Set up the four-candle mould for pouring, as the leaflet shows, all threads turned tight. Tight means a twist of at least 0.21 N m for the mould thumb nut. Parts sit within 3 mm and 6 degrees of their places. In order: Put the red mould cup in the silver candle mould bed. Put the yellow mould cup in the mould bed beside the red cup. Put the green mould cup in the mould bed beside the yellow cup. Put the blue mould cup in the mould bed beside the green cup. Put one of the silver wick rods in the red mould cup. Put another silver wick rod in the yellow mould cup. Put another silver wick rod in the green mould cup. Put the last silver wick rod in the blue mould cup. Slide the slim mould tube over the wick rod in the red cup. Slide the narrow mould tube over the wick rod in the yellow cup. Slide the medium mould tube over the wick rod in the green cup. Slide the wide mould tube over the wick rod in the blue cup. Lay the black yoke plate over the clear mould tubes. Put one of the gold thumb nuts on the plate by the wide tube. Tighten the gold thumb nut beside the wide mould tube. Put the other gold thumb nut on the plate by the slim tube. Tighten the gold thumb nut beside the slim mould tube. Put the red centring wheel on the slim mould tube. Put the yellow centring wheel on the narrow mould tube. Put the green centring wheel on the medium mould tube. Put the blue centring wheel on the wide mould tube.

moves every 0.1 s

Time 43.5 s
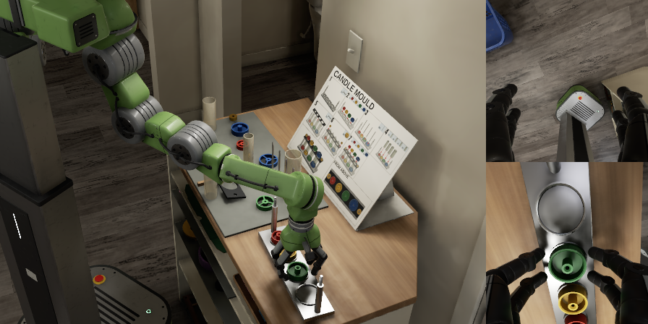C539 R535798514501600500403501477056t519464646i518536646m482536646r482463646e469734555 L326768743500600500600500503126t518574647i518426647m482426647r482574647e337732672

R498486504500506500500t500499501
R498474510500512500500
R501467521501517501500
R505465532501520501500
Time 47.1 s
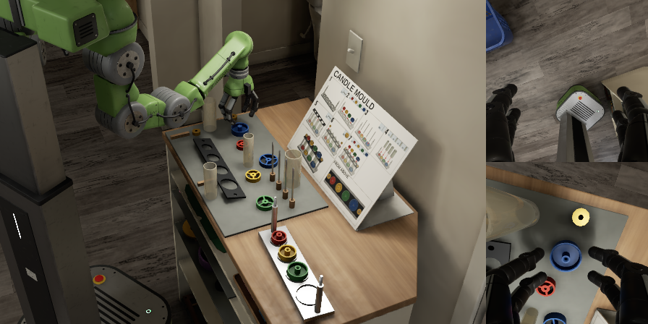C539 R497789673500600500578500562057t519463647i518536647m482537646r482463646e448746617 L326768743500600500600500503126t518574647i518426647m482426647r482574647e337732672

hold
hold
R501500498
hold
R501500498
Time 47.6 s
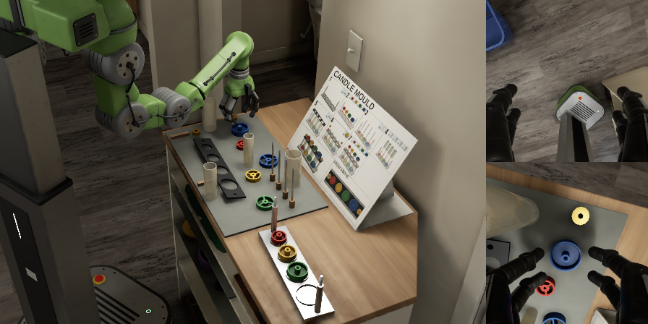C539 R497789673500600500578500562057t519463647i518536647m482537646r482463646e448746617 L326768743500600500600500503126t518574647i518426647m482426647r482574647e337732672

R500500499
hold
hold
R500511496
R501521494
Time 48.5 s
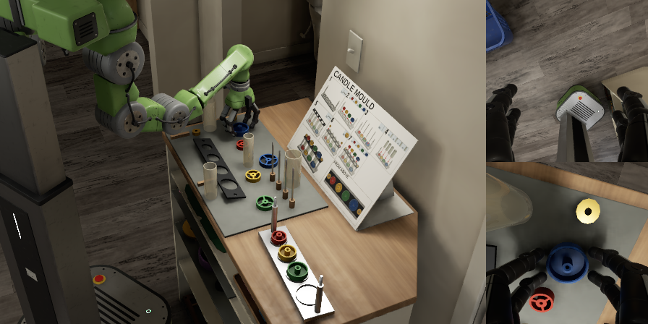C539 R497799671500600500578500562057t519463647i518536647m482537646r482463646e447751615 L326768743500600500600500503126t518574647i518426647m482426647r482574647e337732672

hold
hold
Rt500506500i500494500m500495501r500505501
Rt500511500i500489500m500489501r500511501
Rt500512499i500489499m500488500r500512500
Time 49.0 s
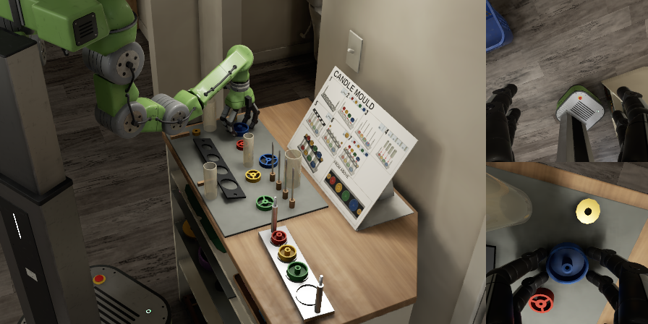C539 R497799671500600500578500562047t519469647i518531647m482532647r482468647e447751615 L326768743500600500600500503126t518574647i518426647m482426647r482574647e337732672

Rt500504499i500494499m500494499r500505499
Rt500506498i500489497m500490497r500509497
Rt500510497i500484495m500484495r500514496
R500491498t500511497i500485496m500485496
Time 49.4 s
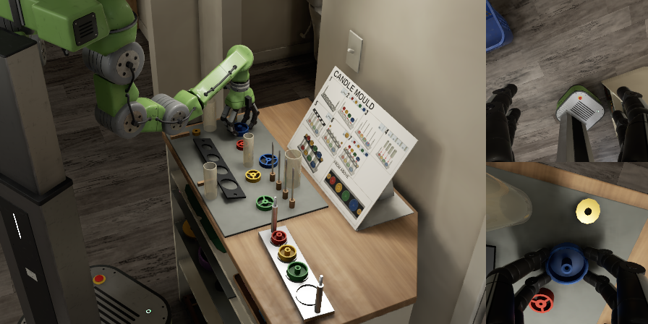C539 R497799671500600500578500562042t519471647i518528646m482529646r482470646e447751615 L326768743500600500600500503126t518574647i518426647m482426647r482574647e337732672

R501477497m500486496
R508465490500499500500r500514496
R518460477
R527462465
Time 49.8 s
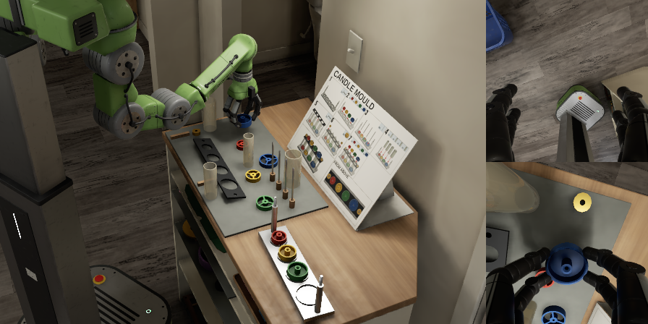C539 R501787667500600500577500563041t519471646i518528646m482529646r482471646e448745614 L326768743500600499600500503126t518574647i518426647m482426647r482574647e337732672

R532466458
R534470455
R534473453
R533476452499500501500
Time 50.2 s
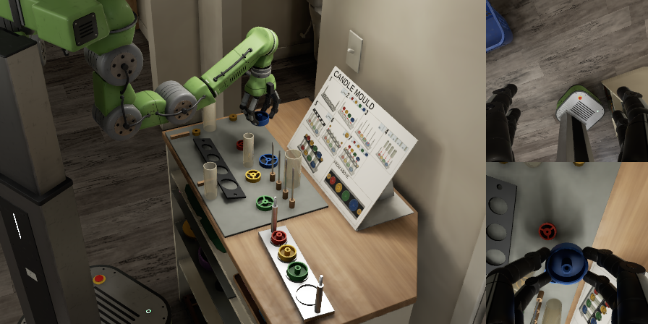C539 R515774649500600501577500563041t519471646i518528646m482529646r482471646e454736608 L326768743500600500600500503126t518574647i518426647m482426647r482574647e337732672

R532478452
R531479451
R531479450
R529481449499500500500e516476484 Le500501501
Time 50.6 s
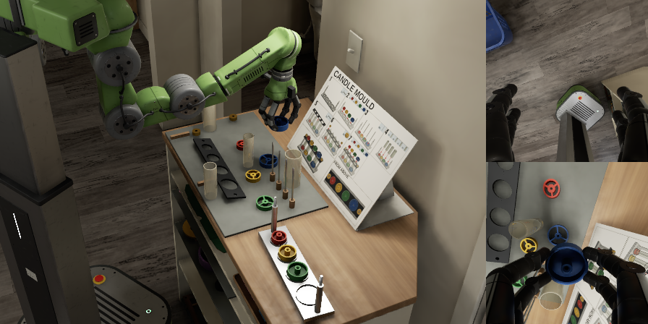C539 R528765629499600500577501563041t519471646i518528646m482529646r482471646e461728602 L326768743500600500600500503126t518574647i518426647m482426647r482574647e337732672

R527483447
R523486445
R519488444
R516489443
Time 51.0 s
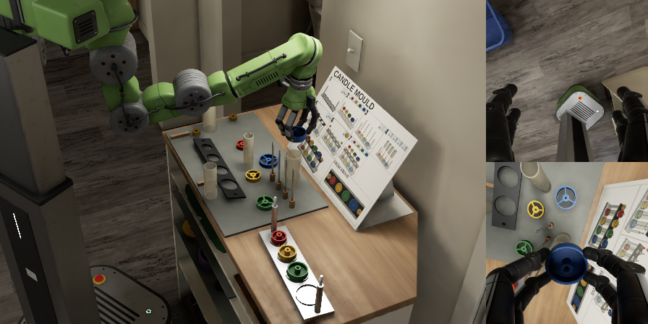C539 R539759606498600500577501563041t519471646i518528646m482529646r482471646e467720594 L326768743500600500600500503126t518574647i518426647m482426647r482574647e337732672

R513492441
R509497440
R506501439
R504506440
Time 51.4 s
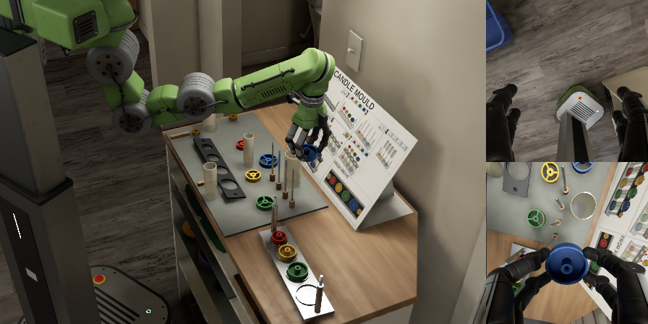C539 R543758581498600500577501563041t519471646i518528646m482529646r482471646e471718584 L326768743500600500600500503126t518574647i518426647m482426647r482574647e337732672

R502510441
R500515441500500499500
R498517442
R497520443
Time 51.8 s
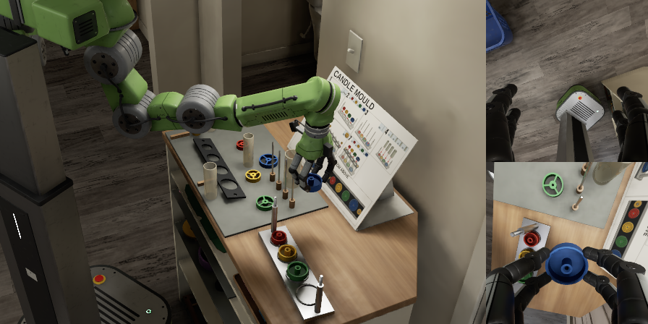C539 R544764556499600501577501563041t519471646i518528646m482529646r482471646e472720573 L326768743500600500600500503126t518574647i518426647m482426647r482574647e337732672

R496521444
R496523444
R496523445
R496524444499500498500
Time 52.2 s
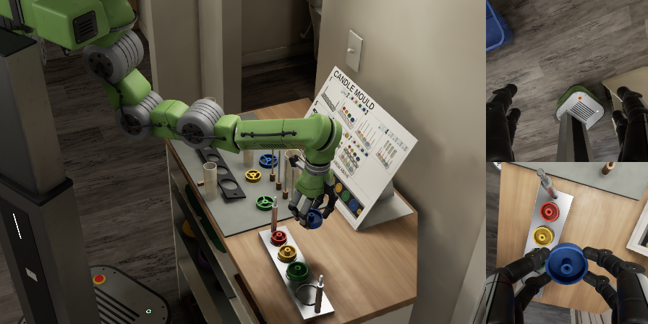C539 R543774532498600501577501563041t519471646i518528646m482529646r482471646e474724562 L326768743500600500600500503126t518574647i518426647m482426647r482574647e337732672

R495524444
R495525446
R495526447
R496525452
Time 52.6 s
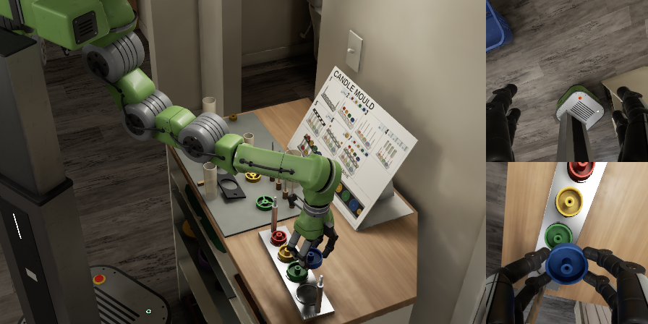C539 R541785509499600501577500563041t519471646i518528646m482529646r482471646e477725550 L326768743500600500600500503126t518574647i518426647m482426647r482574647e337732672

R497523459e506489476 Le500501500
R497516473e504490483
R498506488e501498494 Le500497499
Re499502500
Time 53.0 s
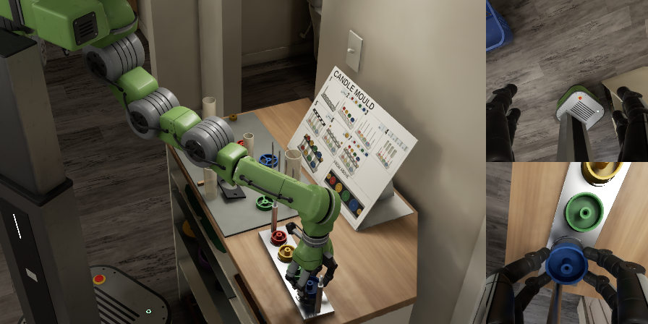C539 R540792497500600501577500563041t519471646i518528646m482529646r482471646e479721542 L326768743500600500600500503126t518574647i518426647m482426647r482574647e337732672

hold
hold
R499500500500501499500
R499501500
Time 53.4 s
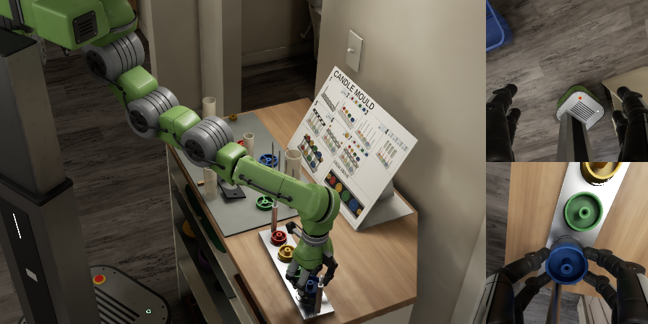C539 R541792497500600500578500563041t519471646i518528646m482529646r482471646e479722543 L326768743500600500600500503126t518574647i518426647m482426647r482574647e337732672

R499507501500500500500
R499513502500500501500e504507499
R499514501e504507499
R499511501i501486497m501487497r501514497e503505499
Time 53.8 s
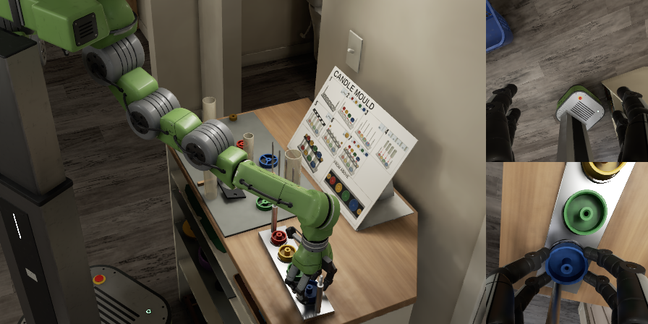C539 R540797497499600501578500563041t519471646i518528646m482529646r482471646e479724543 L326768743500600500600500503126t518574647i518426647m482426647r482574647e337732672

R499504500500500500500e502501499
R499503500e501501499
Re501501500
hold
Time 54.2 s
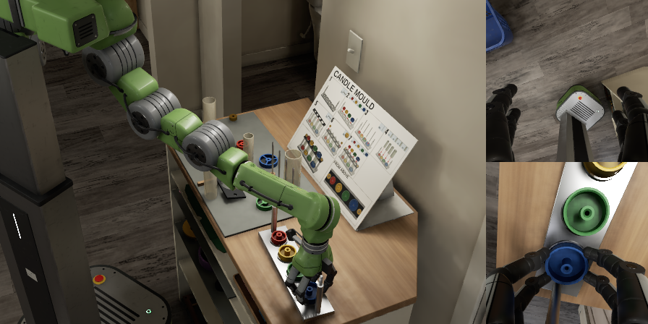C539 R540798497499600500578500563041t519471646i518528646m482529646r482471646e480724542 L326768743500600500600500503126t518574647i518426647m482426647r482574647e337732672

R499499500
Ri501486497m501487497r501514497
Ri501486497m501487497r501514497
Ri501486497m501487497r501514497
Ri501486497m501487497r501514497
Ri501486497m501487497r501514497
Rt499510497i501486496m501487496r501514496
Ri501486496m501487496r501514496
Ri501487497m501487497r501513497
Rt500505499i501494499m501494499r501506499
Rt501500500i500500501m500500501r500500501
Rt500499500i500501500m500501500r500499500
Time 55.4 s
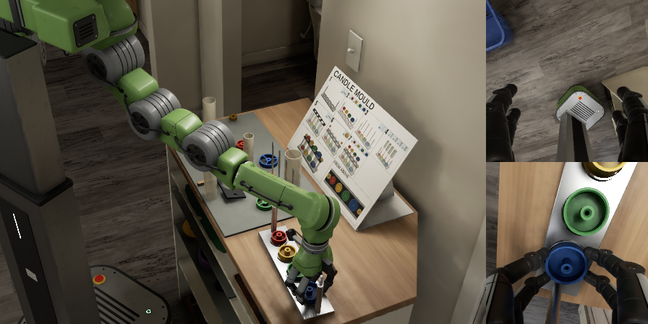C539 R541798497499600501578500563045t519469646i518530647m482531647r482469647e480724542 L326768743500600500600500503126t518574647i518426647m482426647r482574647e337732672

Rt500499500i500501500m500501500r500499500
Rt500498500i500502500m500502500r500498500
Rt500497500i500503500m500503500r500497500
Rt500494500i500507500m500506500r500494500
Rt499495500m500505500r500496500
Rt499497500i500504500m500503500
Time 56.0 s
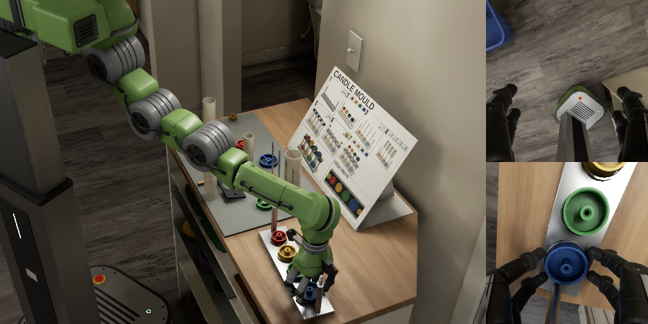C539 R541798497499600501578500563056t519464646i518536647m482536647r482464647e480725542 L326768743500600500600500503126t518574647i518426647m482426647r482574647e337732672

hold
R497490503500499500500
R495477507500497500500
R495469517500495500500
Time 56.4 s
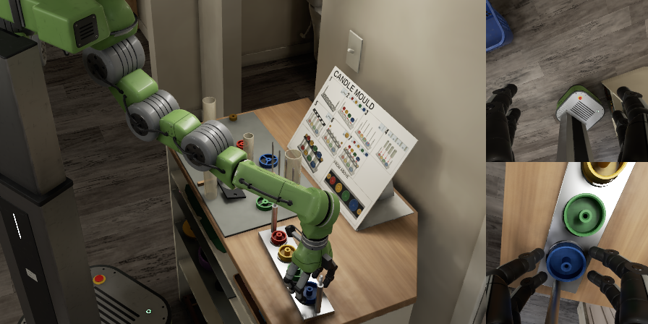C539 R540794498499600500577500564058t518463646i518537647m482536646r482464647e478725544 L326768743500600500600500503126t518574647i518426647m482426647r482574647e337732672

R497468530500494500500
R499471543500493501500
R501473550500492501500
R502475555500492501500
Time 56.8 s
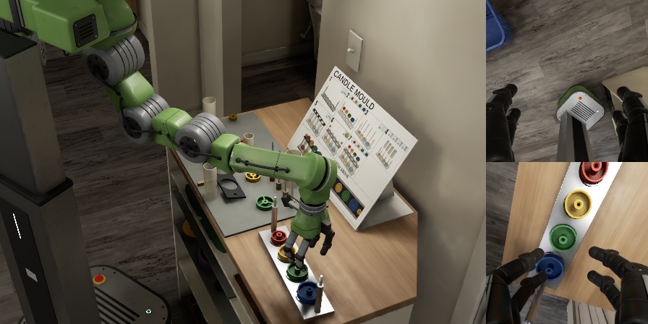C539 R540782514500600499570501571058t518463646i518537647m482536646r482464647e474726554 L326768743500600500600500503126t518574647i518426647m482426647r482574647e337732672

R502476558501492501500
R502477560501492501500
R502477560501492501500
R502478561501492501500
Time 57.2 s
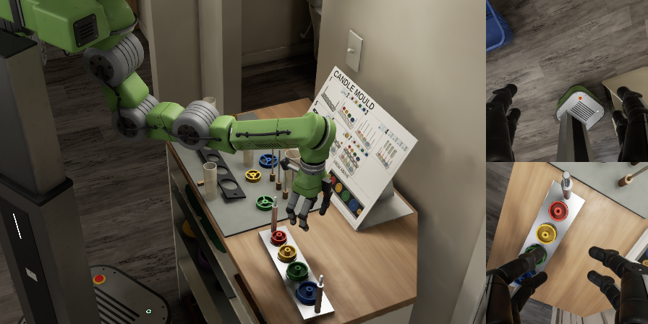C539 R541772539500600499562501579058t518463646i518537647m482536646r482464647e471725567 L326768743500600500600500503126t518574647i518426647m482426647r482574647e337732672

R501478562501492500500
R500480562501492500500
R499481563501492501500
R498484562501491501500
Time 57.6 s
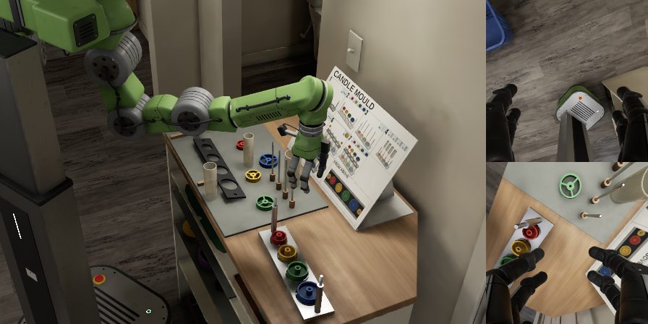C539 R542764565500600499552501585058t518463646i518537647m482536646r482464647e469723578 L326768743500600500600500503126t518574647i518426647m482426647r482574647e337732672

R497487562501491501500
R496490562501491501500e496489524 Le500501500
R495493561501491500500e497492523
R494497559501491500500e498498522
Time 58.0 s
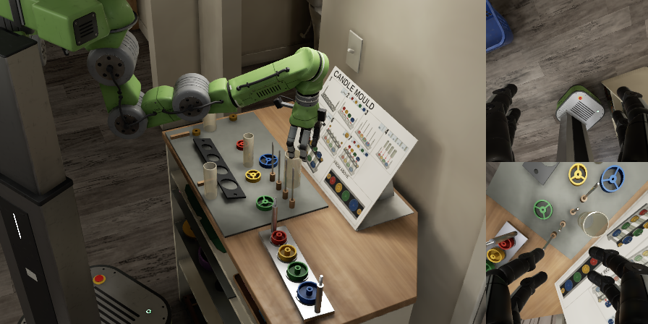C539 R541759591500600499540501592058t518463646i518537647m482536646r482464647e467719588 L326768743500600500600500503126t518574647i518426647m482426647r482574647e337732672

R493501557501492500500e499503521
R494501551501493500500e500503519
R495503543501494500500e500503517
R496502529501496500500e500502511
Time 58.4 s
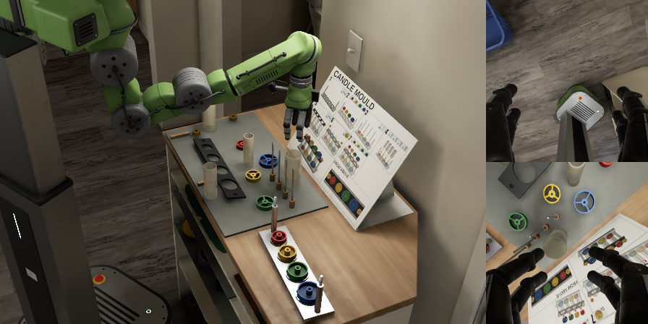C539 R538760613500600499530501595058t518463646i518537647m482536646r482464647e467720597 L326768743500600500600500503126t518574647i518426647m482426647r482574647e337732672

R498501513501498499500e500501505
Re500501501
R499499498501500500500
hold
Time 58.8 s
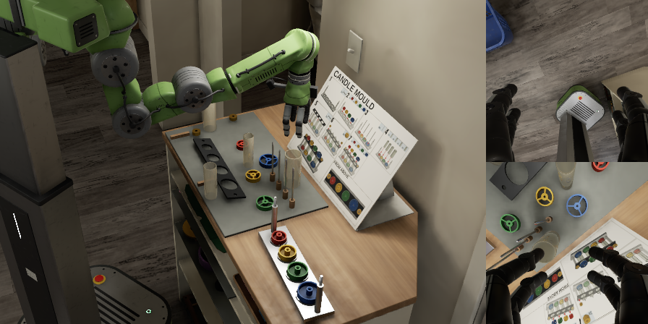C539 R538761616500600500529500596058t518463646i518537647m482536646r482464647e466720598 L326768743500600500600500503126t518574647i518426647m482426647r482574647e337732672

hold
R499497500 L500497500
R499491500e501492500 L500491500e500493501
R499483499e501485500 L499483499e500485501
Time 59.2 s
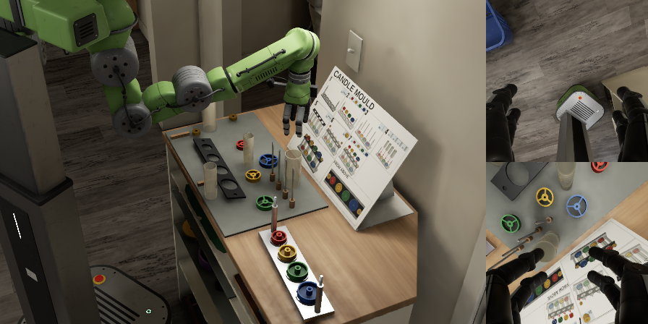C539 R538759616500600500529500596058t518463646i518537647m482536646r482464647e466719598 L327767743500600499600500503126t518574647i518426647m482426647r482574647e337731672

R499475499e501478500 L498476499e500479501
R499474499e501476501 L499474499e500477502
R499475499e501476501 L499476499e500478501
R499478499e501478500 L499478499e500479501
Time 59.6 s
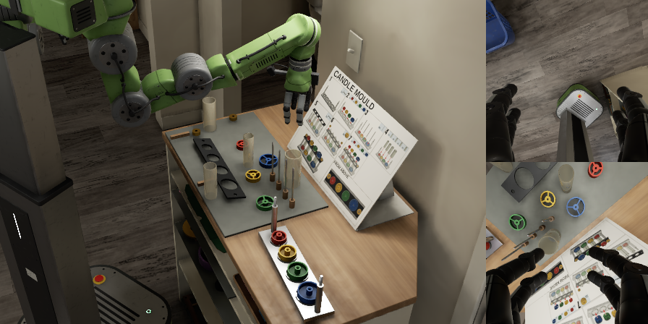C539 R538749616500600500529500596058t518463646i518537647m482536646r482464647e467709598 L326757743500600500600500503126t518574647i518426647m482426647r482574647e337722672

R500478499e501478500 L499478499e500478501
R499478499e500479500 L500478500e500478501
R499478499e500479500 L499479499e500479501
R499482499e500481501 L499482499e500480500
